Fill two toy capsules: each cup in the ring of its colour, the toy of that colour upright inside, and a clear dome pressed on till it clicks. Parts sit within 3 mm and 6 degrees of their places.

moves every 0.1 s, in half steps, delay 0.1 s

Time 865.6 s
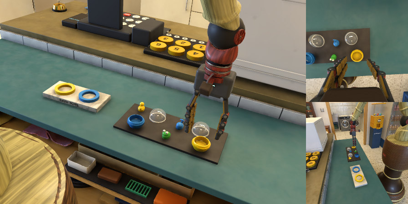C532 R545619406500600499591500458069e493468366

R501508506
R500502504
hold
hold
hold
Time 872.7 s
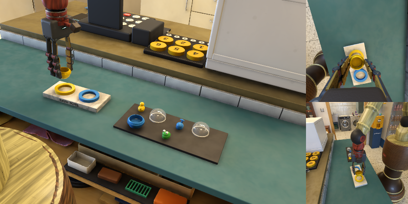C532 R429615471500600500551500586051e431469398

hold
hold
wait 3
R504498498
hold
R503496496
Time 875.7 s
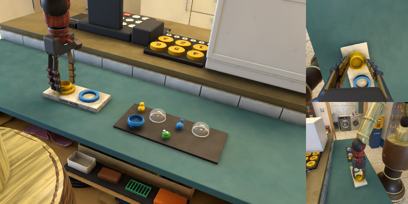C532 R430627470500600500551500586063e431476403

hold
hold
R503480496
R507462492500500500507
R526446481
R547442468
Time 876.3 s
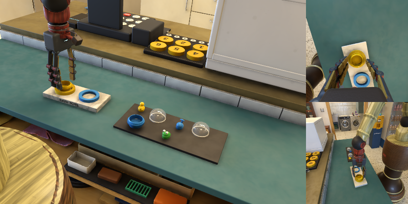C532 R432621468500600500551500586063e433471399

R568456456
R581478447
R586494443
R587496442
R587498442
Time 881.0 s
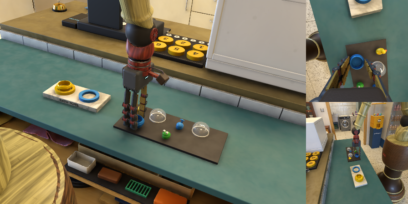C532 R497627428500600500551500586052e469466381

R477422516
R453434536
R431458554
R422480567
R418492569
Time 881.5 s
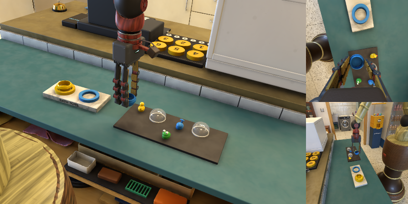C532 R485611437501600500551500586052e458459380

R414498566
R415498564
R422498563
R430500557
R442504546
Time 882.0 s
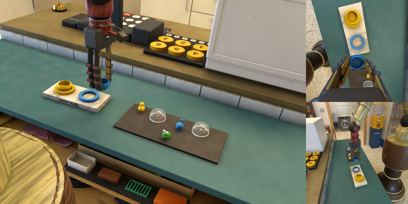C532 R463611455501600499551500586052e447463389

R456508533
R472512520
R484512512
R491512504
R496508502
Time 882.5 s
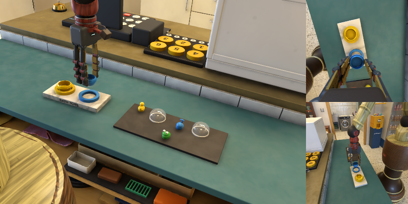C532 R453615462500600500551500586052e444467394

hold
hold
hold
hold
R501514493
R502532490
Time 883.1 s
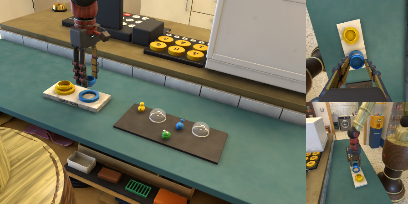C532 R453617462500600500551500586052e444468395

R502540490
R502534495
R502526495
R500518496
R501510497
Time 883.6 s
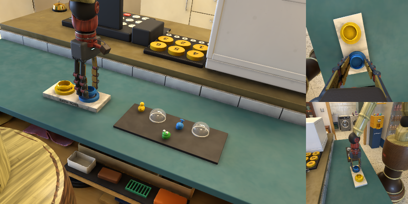C532 R453627461500600500551500586052e444473399

R501506497
R501502497
hold
hold
R501498497
hold
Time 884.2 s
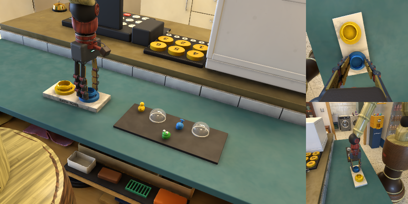C532 R453627461500600500551500586052e445474399

hold
hold
R501496497
hold
hold
hold
R501496497500500500512
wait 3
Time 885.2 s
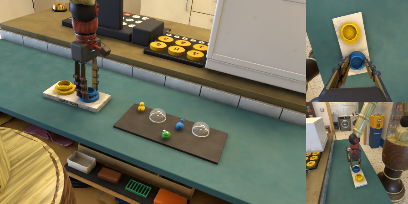C532 R453627461500600500551500586055e445474399

hold
hold
hold
hold
R501482497
R506464495502502499466
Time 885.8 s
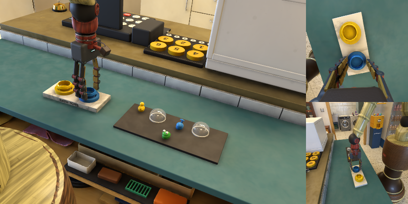C532 R453626461500600500551500586064e444473399

R520444490502516499500
R536436487501532502500
R558444483501548502500
R576464478498562501500
R586482476498568501500
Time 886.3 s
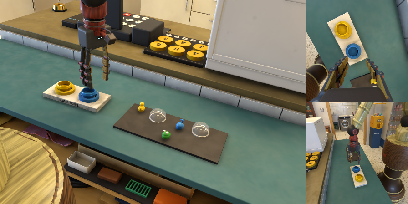C532 R465613458500600501577500563057e450465390

R589494477499568498500
R587498473499568498500
R587496473499566498500
R581498474500562500500
R573504476500556500500
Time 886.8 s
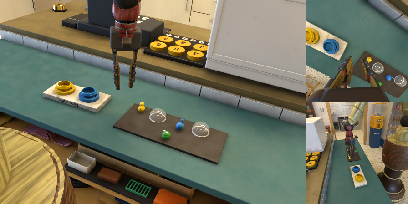C532 R489613452499600500600501506030e462465387

R557508481499544498500
R543510488501532497500
R527514491501520497500
R516514492499510498500
R509512496
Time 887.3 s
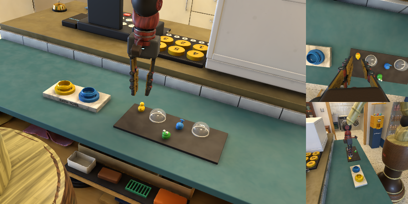C532 R499616450500600500598500479030e467468387

R504508498
hold
hold
hold
R499514498
R500532500
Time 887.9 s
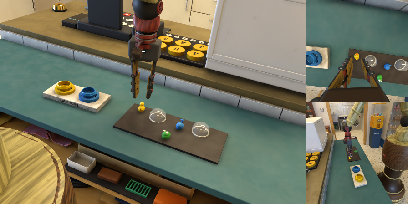C532 R500618450500600500598499478030e468469388

R500538500
R502530499
R501524497
R501516497502502499479
R499508498
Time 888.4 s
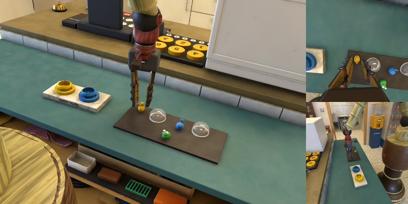C532 R500628450500600500598499478030e470476393

hold
hold
R501498497
hold
hold
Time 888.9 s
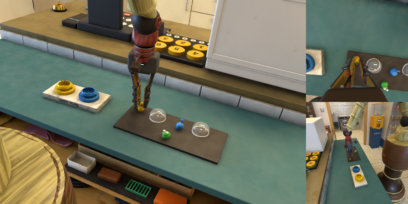C532 R500629450501600500597499477014e470476393

hold
hold
R501478497
R499454498
R487428502501506502500
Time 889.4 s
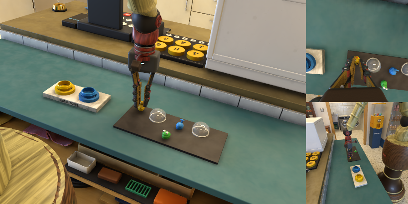C532 R500624450501600500597499477014e469473391

R470418506499518503500
R443432516500542500500
R417458525500562500500
R400482529498572501500
R397492530499574503500
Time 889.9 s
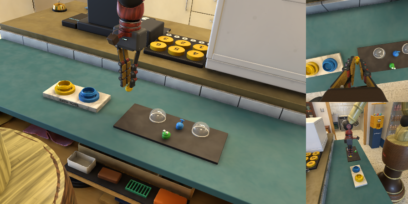C532 R483611455501600500579499439014e458464388

R397498530501574502500
R398498528503574501500
R398496528504576503500
R398496528502576504500
R399496529501574502500
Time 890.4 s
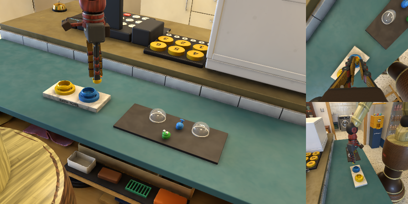C532 R455611463501600499520499402014e444465392

R400500529501572502500
R404506527502568504500
R416512523504558503500
R443524515503536501500
R468534507501516502500
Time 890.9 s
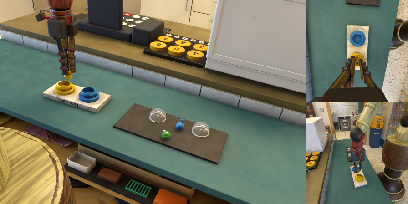C532 R431614469501600499466500406014e432469397

R488532503
R499524498
R503516496
R500510496
hold
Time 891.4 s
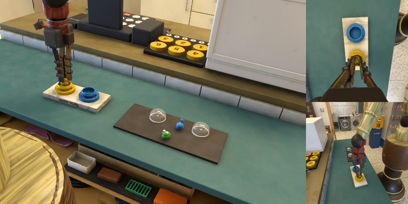C532 R430621470500600499464499407014e431473400

R501498497
hold
hold
hold
hold
R499500498
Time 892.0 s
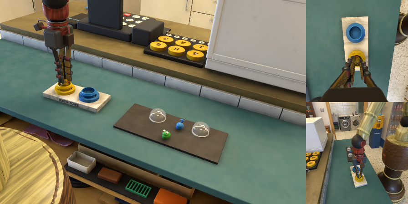C532 R430622470500600499464499407014e431473400

R498504501
R500506500
R499504498
R501502497
hold
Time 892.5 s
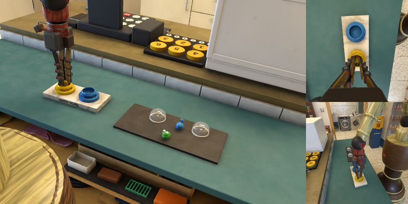C532 R429623470500600499464499407014e431474401

hold
R501496497
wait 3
R501498497500500500512
hold
hold
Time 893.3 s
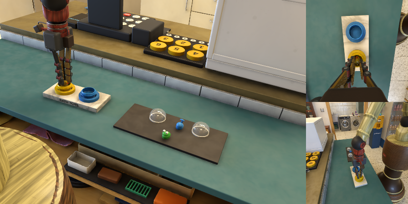C532 R429623470500600499464499407014e431474401

hold
hold
hold
hold
hold
hold
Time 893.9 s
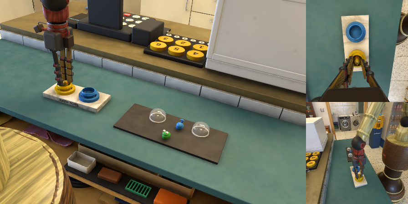C532 R429623470500600499464499407026e431475401

R505478496
R514458491500500500506
R538448482502494499500
R563454469500484500500
R581468465500474500500
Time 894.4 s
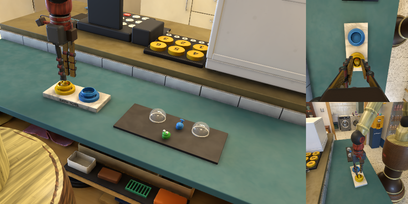C532 R437615467500600500470500405030e435468395

R589486463500468500500
R591496462497466499500
R591496462497464499500
R592496460499462498500
R591496458499464498500
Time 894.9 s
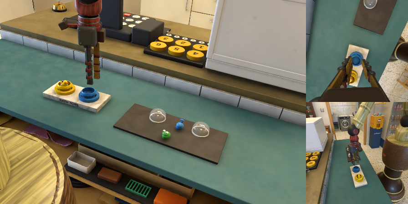C532 R462613458500600500502500400032e448465390

R592496460499464498500
R593498462500464500500
R590498461500464500500
R590498461499464498500
R592496460498464496500
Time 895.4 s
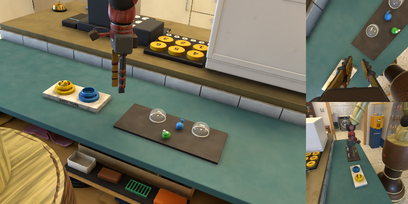C532 R486613448499600500535500407032e461464385

R592496460499464498500
R590496461501464497500
R592498460501464497500
R592498460499464498500
R590498461499464498500
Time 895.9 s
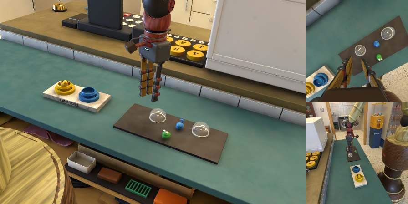C532 R511613438500600500565500424032e473465380

R584500463499464498500
R579504466499468498500
R562512472499476498500
R544520481499484498500
R523522489
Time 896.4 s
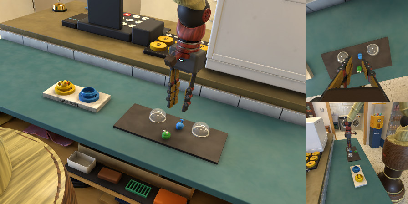C532 R531616431499600500582501443032e484470377

R513518494
R503514496
R499510498
hold
hold
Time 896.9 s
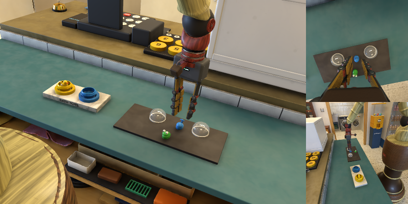C532 R533621430500600500583500444032e486472378

hold
R497496499500498500500
R499498498
R498508501
R498520501500498500500
R498524501500496500500
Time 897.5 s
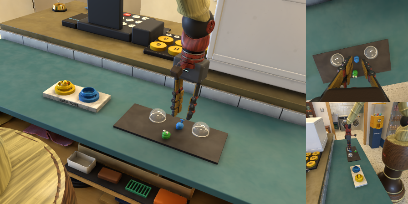C532 R533623430500600499583500445032e487474380

R498520501
R498514501
R497512499502500499478
R499506498
R499502498
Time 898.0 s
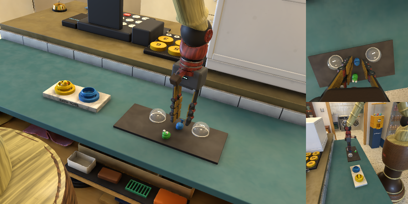C532 R533628430500600500584500446032e488477381

R497498499
hold
hold
hold
hold
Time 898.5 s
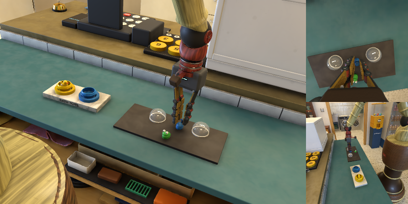C532 R533628431500600500584500446016e488477381

hold
R499476498
R497452499
R487428504500494500500
R469420509498484501500
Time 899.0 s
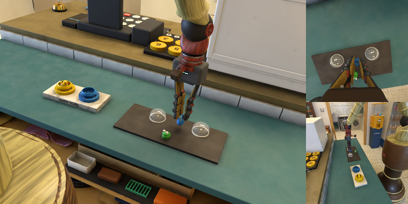C532 R532620431500600501585500447015e485471378

R440434523497464499500
R415458535500444500500
R399482540500432500500
R398492541498430501500
R398498541498432501500
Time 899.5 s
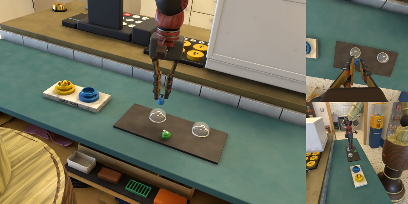C532 R510610439501600500600499495015e471463379

R397498539501432502500
R399498538501432502500
R399496538501432502500
R397498539499430503500
R399498538499430503500
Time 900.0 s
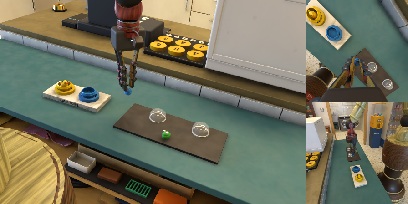C532 R482610450501600500583499556015e457462384

R399498540501432502500
R401498539502434504500
R406504535501440502500
R417512531501448502500
R443526521501468502500
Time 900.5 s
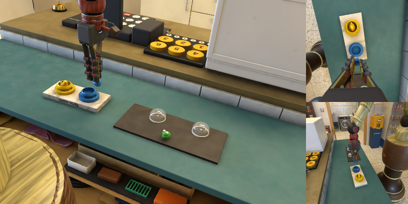C532 R458611459501600500542500591015e446463389

R469536510501488502500
R490534503
R499524498501500502500
R501516497
R501510497
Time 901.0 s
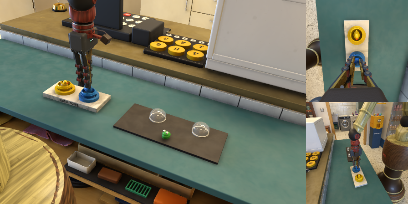C532 R452620462500600500533500595015e443470395

hold
hold
R501496497
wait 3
R501502497
R501506497
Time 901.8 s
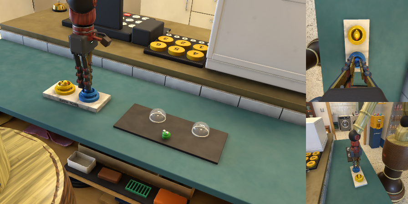C532 R452621462500600500533500594015e443470396

R502506499
R502504499
hold
hold
R501500497500500500512
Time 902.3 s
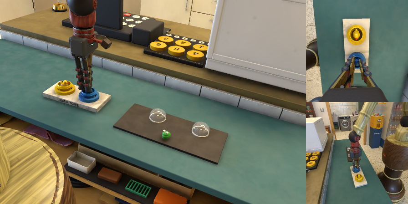C532 R452623462500600500533500594015e443471397

hold
hold
hold
R501498497
hold
hold
